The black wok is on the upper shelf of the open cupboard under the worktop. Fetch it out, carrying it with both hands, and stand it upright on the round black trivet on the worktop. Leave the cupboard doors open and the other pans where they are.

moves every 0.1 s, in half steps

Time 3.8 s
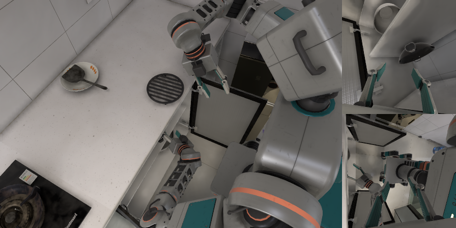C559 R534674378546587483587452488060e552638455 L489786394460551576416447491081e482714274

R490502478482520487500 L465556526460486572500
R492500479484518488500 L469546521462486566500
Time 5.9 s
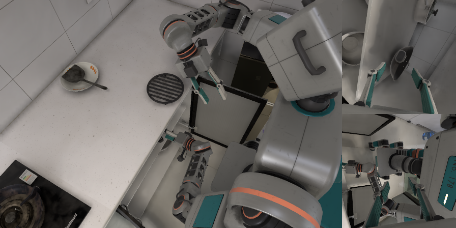C559 R531674372550579464579441483060e550652456 L481796398426538555459409508081e508734288

R484506481493512496500 L477510507488504535500
R482506480491514495500 L472514504487502537500
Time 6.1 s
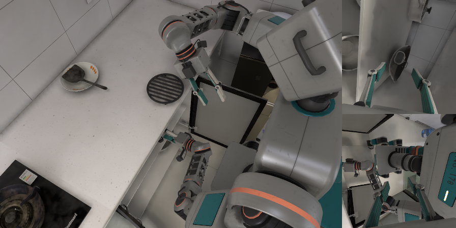C559 R530675371550577461578440481060e550654455 L479797398423533554468406512081e509734291

R480508476490516494500 L465518507484502537500
R476508474486520492500 L457524509483500534500
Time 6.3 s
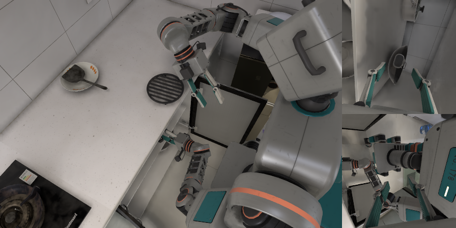C559 R528675369549575457576438480060e549657455 L476798399420527553478404516081e511734294

R474510470483522489500 L447528521487500525500
R472510469481524488500 L437532534
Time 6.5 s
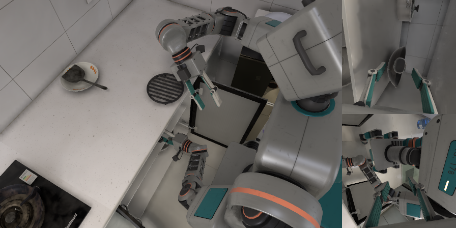C559 R526676367549572451573435478060e549661454 L472801400418524552485403520081e513734299

R474510470481522488500 L435530540495500504500
R476508474482520487500 L441526539
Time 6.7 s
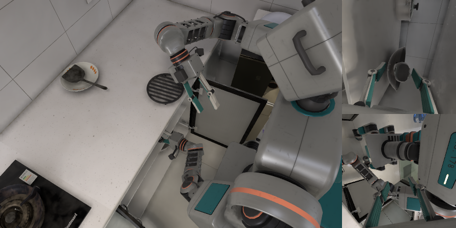C559 R524677364548568444569432477060e549665454 L467803403418523552486403521081e515733305

R480506478486516489500 L453520530
R484506483489514491500 L463512522
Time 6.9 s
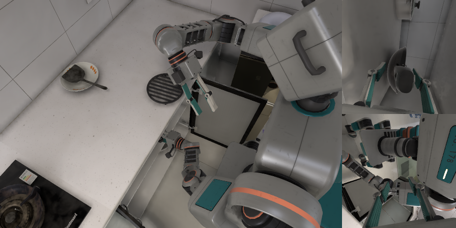C559 R523677362548564440566428477060e549669453 L463805406418523552486403521081e517731310

R490504489 L475506513
hold
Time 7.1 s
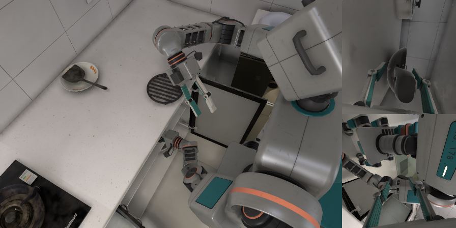C559 R522677362547562437564427476060e550671453 L461805407418523552486403521081e518730313

R498500496498502499500
hold
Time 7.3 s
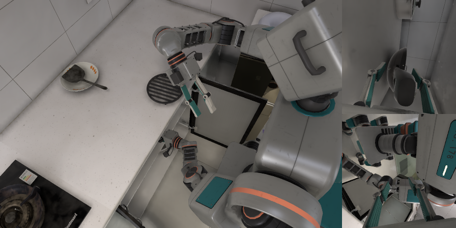C559 R522677361547562437564427476060e550672453 L461805407418524552485403521081e519730313

R500500500
hold
L500502500500500500460
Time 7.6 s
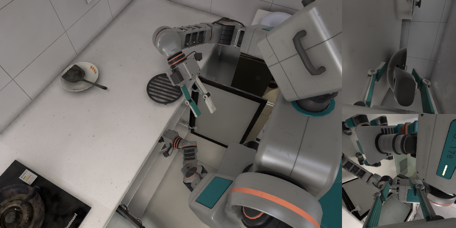C559 R522677361547562437564427476060e550672453 L461805407418524552485403521081e518730313

L500502500500500500460
L500500500500500500460
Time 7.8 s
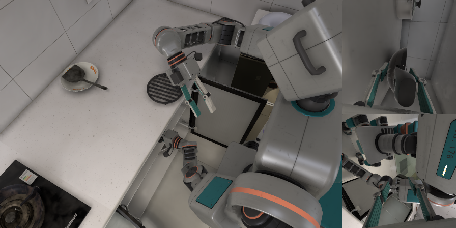C559 R522678361547562437564427476060e550672453 L461805407418524552485403521052e519730313

L500500500500500500460
L500500500500500500460
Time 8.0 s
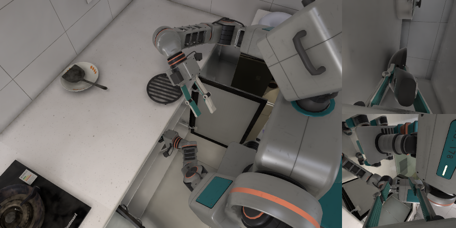C559 R522678361547562437564427476060e550672453 L461805407418524552485403521023e519730313

L500500500500500500473
hold
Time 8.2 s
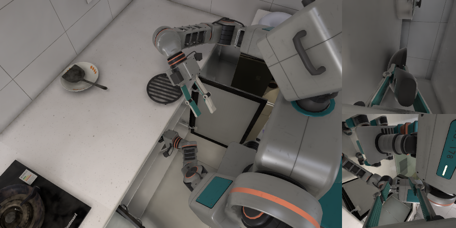C559 R522678361547562437564427476060e550672453 L461805407418524552485403521023e519730313

R499500497497502498500 L510500492
R497500493495504497500 L523500479500498500500
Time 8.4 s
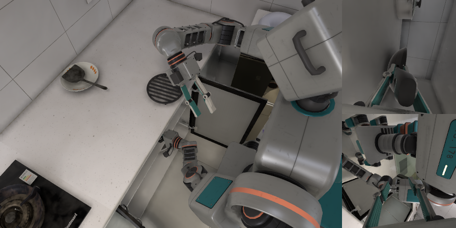C559 R522678361547561436563426477060e550672453 L461805407418524552485403521023e519730313

R491502488488508493500 L537500459
R487500480485512491500 L548500441
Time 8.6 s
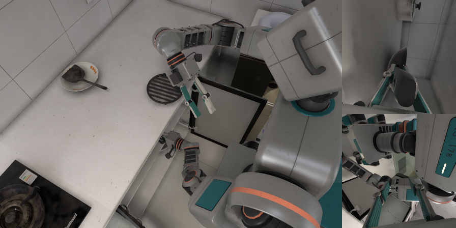C559 R521678360547558433562425477060e550674453 L464805403418524551485403521023e518731310

R481502474479516485500 L533500428500506500500
R478502470474518481500 L506500422500516500500
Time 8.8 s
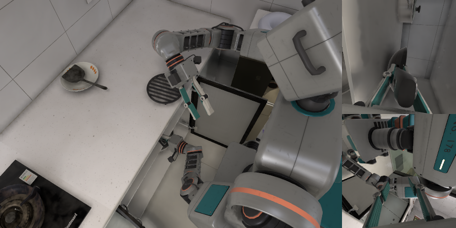C559 R520678358546553428558421479060e550678452 L467805398418524553485403521023e515733303

R476504466470520477500 L481500413500526500500
R474502465468520476500 L465500405500532500500
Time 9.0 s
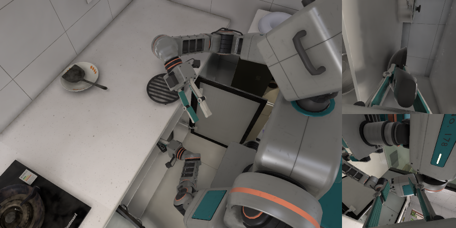C559 R518678356545544422552416483060e551684450 L466805392423524558487403522023e509733294

R474502465468520476500 L461500396500532500500
R475502468468520476500 L461500389500532500500
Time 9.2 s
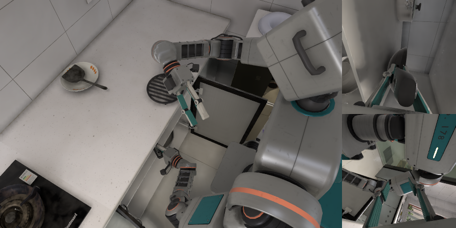C559 R516678353544534417545412487060e552690448 L463805384428524565489403523023e502731284

R478502470471518478500 L464500395500530500500
R481502474473516479500 L465500405500526500500
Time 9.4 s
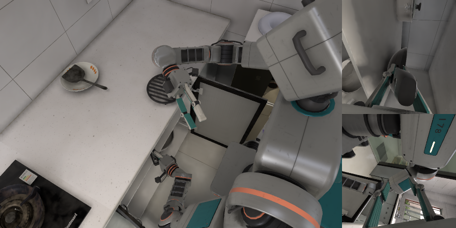C559 R514678351541525412539408492060e554696446 L460805376434524571491403524023e496728275

R485500479478514482500 L468500422500522500500
R486502484482510484500 L473500437500518500500
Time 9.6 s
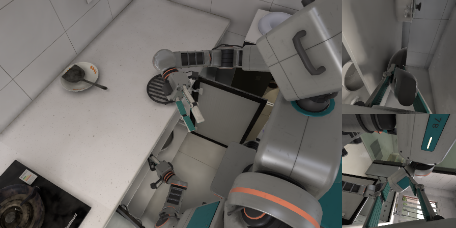C559 R513678349539517410534406497060e556700444 L458805370438524575492403524023e492724269

R490500489487508490500 L481500455
hold
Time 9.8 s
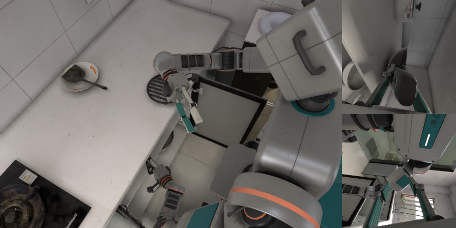C559 R512678348538513408531405499060e557703443 L456805366441524577493403525023e490722266

hold
L499500494
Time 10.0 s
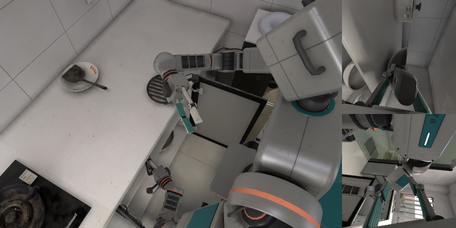C559 R512678348537512408530405500060e557704442 L456805366441524577493403525023e489722265

hold
hold
R501498498 L500502496e497496505
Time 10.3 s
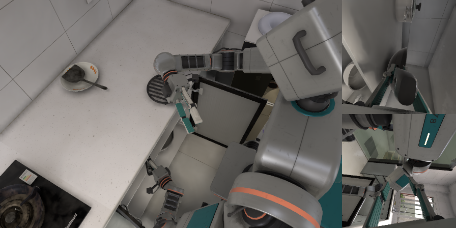C559 R512678348537512408530405500060e557704442 L456805366441524577493403525023e489722265

R501490498e502474513 L500504496e504492509
R501480498e503446525 Le512488515
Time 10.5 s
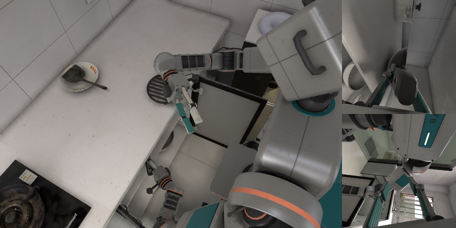C559 R512678348537512408530405500060e557704442 L456806365441524577493403524023e489721266

R501470498e504422531 L499500497e523484516
R502470501e506420528 L499498497e524482517
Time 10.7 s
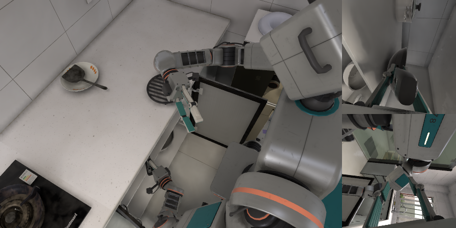C559 R512675348537512408531405500060e557698445 L456805365441524577493403525023e490720267

R499480502e508434521 L499498497e522484514
Re505458515
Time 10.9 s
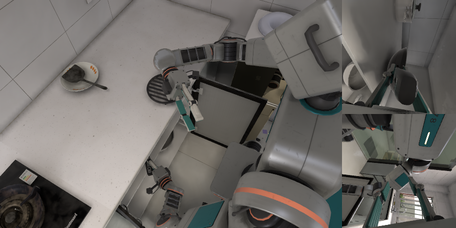C559 R512673348537512408531405500060e558692447 L456805365441524577493403525023e492719269

L501500498
hold
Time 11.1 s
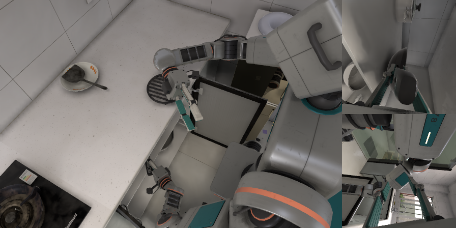C559 R512673348537512408530405500060e558690448 L456805365441524577493403525023e493719269

R500500500
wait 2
L500500500500500500527
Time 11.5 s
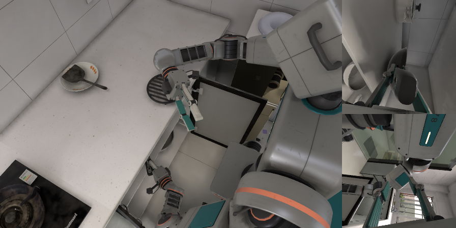C559 R512673348537512408530405500060e558690448 L456805365441524577493403525023e493719269

hold
hold
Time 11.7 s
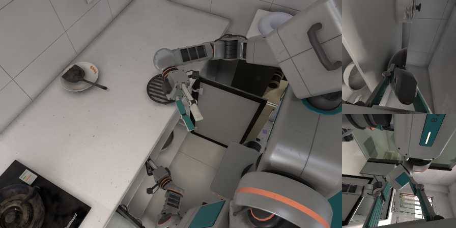C559 R512673348537512408530405500060e558690448 L456805365441524577493403525035e493719269

hold
hold
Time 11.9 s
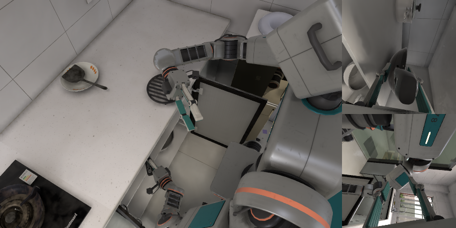C559 R512673348537512408530405500060e558690448 L456805365441524577493403525050e493719269

hold
R498500496498500499500 L498498503499498502500
R492502490496504495500 L497500508498492503500
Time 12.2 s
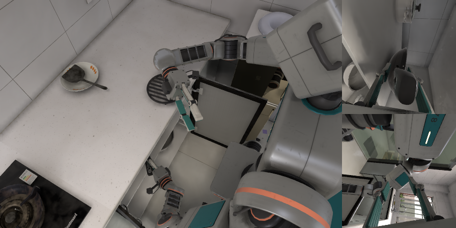C559 R512673348537512408530405500060e558690448 L456805365441524577493403525050e493719269

R484504483494510491500 L495504516500484504500
R477506476491514488500 L495506523499474506500
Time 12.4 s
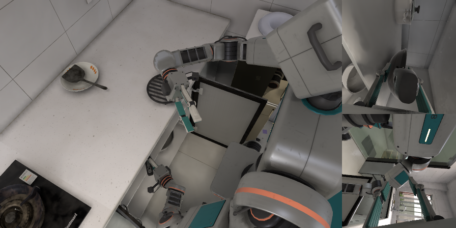C559 R511674346535509407528404501060e558691447 L456806367437523574494403525050e495720271

R471508470488518485500 L493508526497468508500
R469510467485520482500 L495508527496462510500
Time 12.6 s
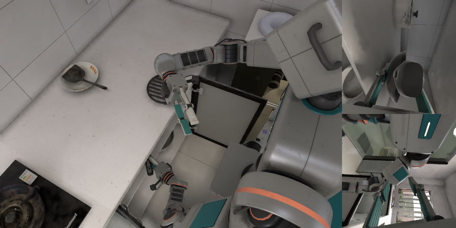C559 R508674344531505405524403503060e559694446 L455806369430522568493403525050e498722274

R466508467484522481500 L492508524496460510500
R466508467481522477500 L494506522498460511500
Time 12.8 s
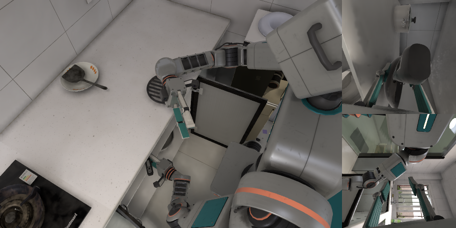C559 R506675341526499403519402506060e560697444 L454807371423521560494403525050e503726278

R468508468481520477500 L493506519496460510500
R470508469481518477500 L494506517496462510500
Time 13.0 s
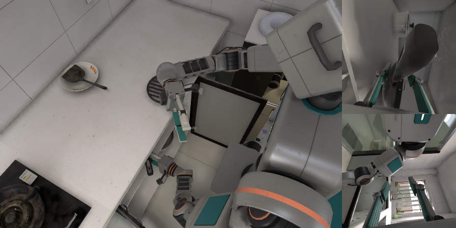C559 R503676338520493402513401510060e562702441 L453807373417519552494403525050e508728284

R474506474482516480500 L495506516497466508500
R478504479483516482500 L497506512499470506500
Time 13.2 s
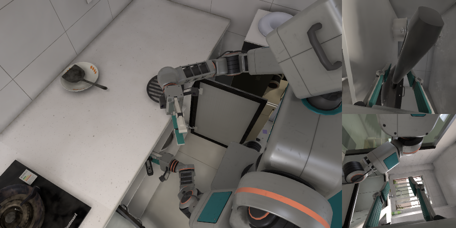C559 R501676337516488402508401514060e563705439 L453808374412517544494403525050e514730291

R482504484486512484500 L499504509499476506500
L501502506
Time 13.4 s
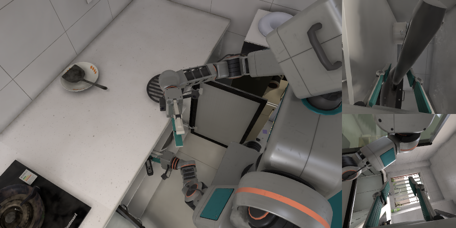C559 R500676335512483402504402517060e565708437 L453808375409516539494403525050e519731297

hold
hold
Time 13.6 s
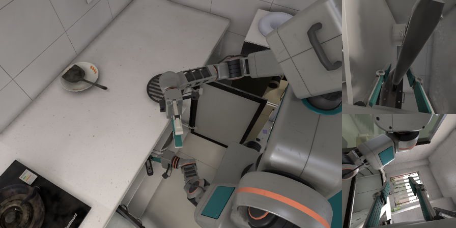C559 R500677335511482402503402518060e565709436 L453808375408515537494403525050e522731300

hold
hold
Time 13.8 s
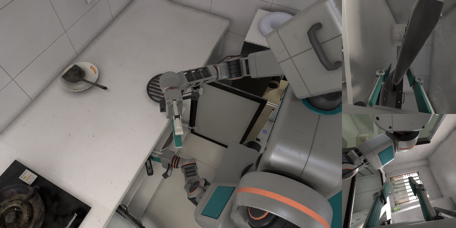C559 R500677335511482402503402518060e565709436 L453808375408515536494403525050e522731301

R500500500500500500510 L500500500500500500460
L500500500500500500460
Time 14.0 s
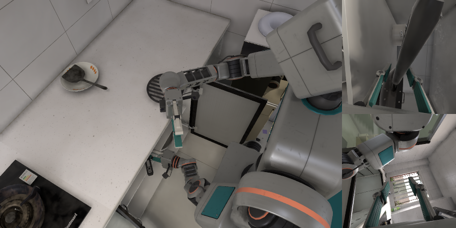C559 R500677335511482402503402518062e565709436 L453808375408515536494403525043e522731301

L500500500500500500460
L500500500500500500468
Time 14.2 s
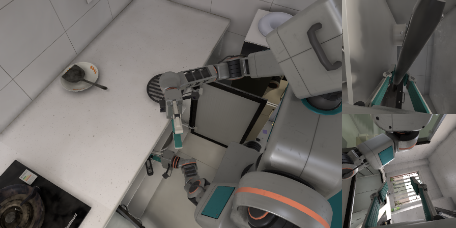C559 R500677335511482402503402518070e565710436 L453808375408516536493403525022e522731301

hold
R499500494493502496500 L497498498500502500500
R495502492485504491500 L494498494500504500500
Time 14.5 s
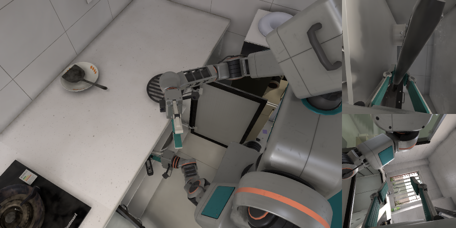C559 R499676335511481402502402519070e565710436 L453808375408516537493403525022e522731300

R491506488474506484500 L489498491500506500500
R488508485464508478500 L488498485500508500500
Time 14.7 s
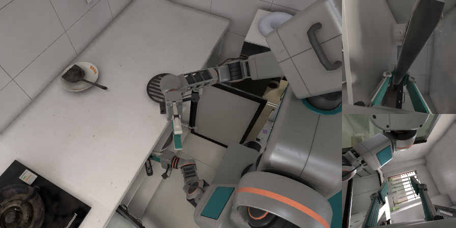C559 R499677334509476403499403524070e567713433 L452808374409516538494403525022e521731299

R486510484456510473500 L485498482500508500500
R484514483452512468500 L483498478500510500500
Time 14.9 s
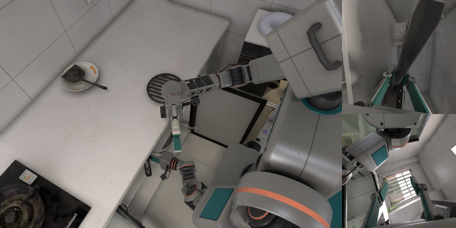C559 R498677333505465406493406535070e570718428 L451808373410516540494404526022e518731296

R483516482448512466500 L481498474502510501500
R482516484447512465500 L482498472502510501500
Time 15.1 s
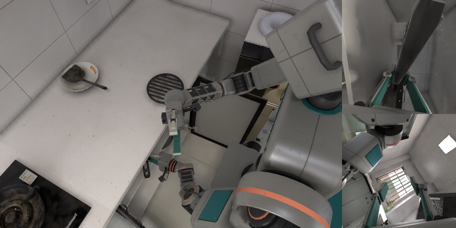C559 R497679332498453412486413547070e575724422 L450808372411516542495404526022e516730293

R483518485447512465500 L484498469502508501500
R485522491448514463500e572556399 L485498467502508501500
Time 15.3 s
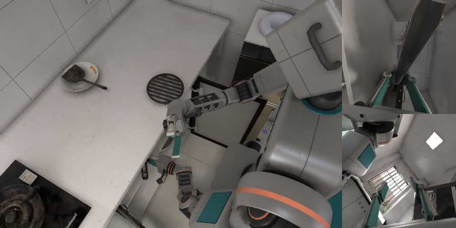C559 R495680330490441420480422559070e579729414 L449808370412516545495404526022e513730290

R487532499450516460500e578550416 L484498462502510501500
R488544509452516456500 L481498455502510501500
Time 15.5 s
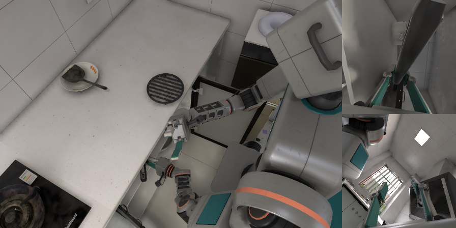C559 R494682330481432429474433570070e585733406 L448808367413516547496403526022e511729286

R494558522455518455500 L479498447502512501500
R498572534458518453500e605536436 L477498439499512502500
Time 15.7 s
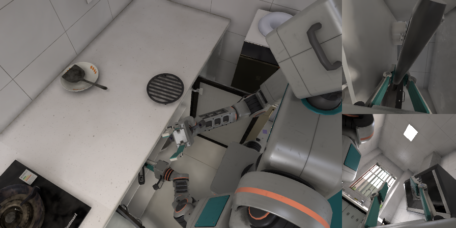C559 R493686331469427439470446579070e592737401 L446808364415516550497403526022e508729282

R503586544463518449500e612532456 L476498433499512502500
R508598552467518447500e618526469 L477498431499512502500
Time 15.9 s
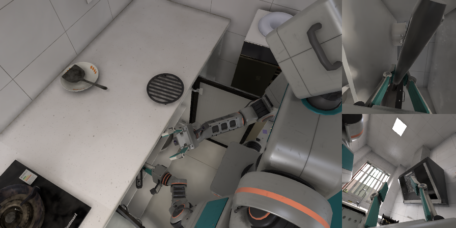C559 R493692334457426448468459585070e601739397 L445808359417516553498403526022e505727277

R513610560473516445500e620520478 L480498438502510501500
R518618565475514445500 L483498445502508501500
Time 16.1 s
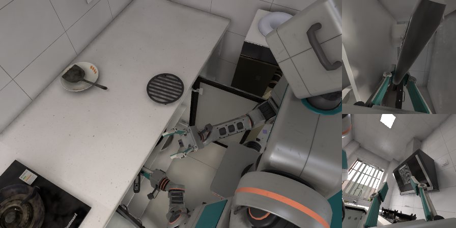C559 R494700339444430456467470590070e610741395 L443808354419516556499403526022e503726272

R522622568477510446500 L485498460502508501500
R523626569477508446500 L484498476500506500500
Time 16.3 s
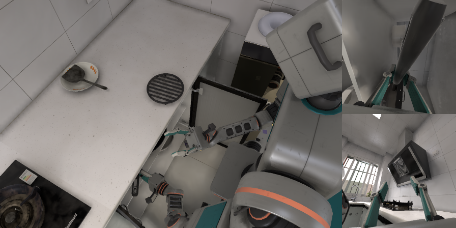C559 R495709344432437462466481592070e619742395 L442808350420516558499403526022e502725269

R522624570477508446500 L484498492500506500500
R524624571476510448500 L484498507500508500500
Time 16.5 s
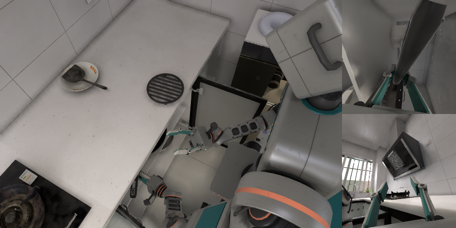C559 R497719349423446467465491593070e627742395 L441808349421516559500403526022e501724269

R526624572476510448500 L482498515500510500500
R527624571475510449500 L480498521502512501500
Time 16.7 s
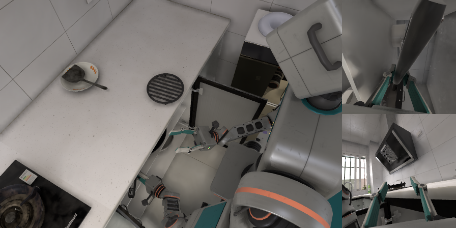C559 R499729355415455472467502594070e634742395 L439808349423516561500404526022e500724269

R516622576476512452500 L481498523502512501500
R505616583475516456500 L480498525502512501500
